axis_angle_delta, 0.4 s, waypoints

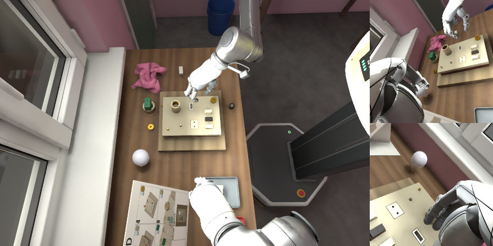R 536 -109 153, 0 0 -100, 92 40 1, 32, tips 15 26 134, 26 75 135, 6 75 135, -11 43 71. L 530 268 288, 0 0 -100, -51 86 0, 73, tips 9 10 133, 16 -111 135, 7 -47 80, -11 -43 71. Base. Camera 578 290 871, 2 -37 -93, -100 0 -3

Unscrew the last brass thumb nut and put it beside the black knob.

right position: -5.4 -1.8 -1.2; rotation: -0.01 0.00 -1.00 33.3; gripper: 3.2; thumb: 0.0 0.0 0.0; index: 0.0 0.0 0.0; ring: 0.0 0.0 0.0
left position: 0.0 0.0 0.0; rotation: 0.99 -0.02 0.13 0.1; gripper: 7.3; thumb: 0.0 -0.1 0.0; index: 0.0 -0.2 0.0; middle: 0.0 0.0 0.0; ring: 0.0 0.0 0.0
base: 0.0 0.0 0.0
